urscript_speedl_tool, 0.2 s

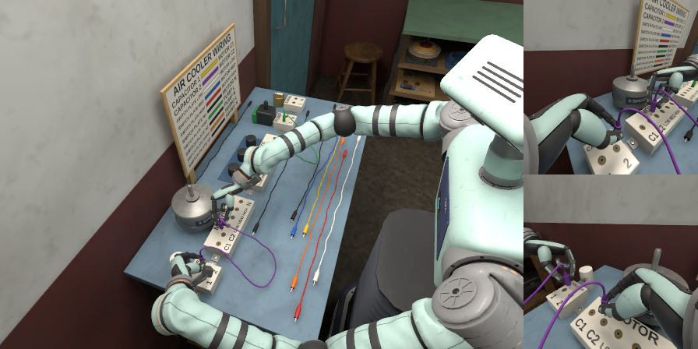R -127 731 495, -6 70 -72, -100 0 8, 0, tips 13 31 105, 13 51 106, 6 38 54. L -171 730 379, 43 70 57, 80 0 -60, 1, tips 13 -30 104, 14 -50 105, 6 -38 53. Base. Camera 1581, -1 74 68, 100 2 0

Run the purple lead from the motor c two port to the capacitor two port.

speedl(in_tool([0.000, 0.000, 0.000, 0.00, 0.00, 0.00]), a=5) # right
rq_move(255) # right
set_thumb([0.000, 0.000, 0.000]) # right
set_index([0.000, 0.000, 0.000]) # right
set_middle([0.000, 0.000, 0.000]) # right
speedl(in_tool([0.000, 0.000, 0.000, 0.00, 0.00, 0.00]), a=5) # left
rq_move(254) # left
set_thumb([0.000, 0.000, 0.000]) # left
set_index([0.000, 0.000, 0.000]) # left
set_middle([0.000, 0.000, 0.005]) # left
set_base([0.000, 0.000, 0.00])
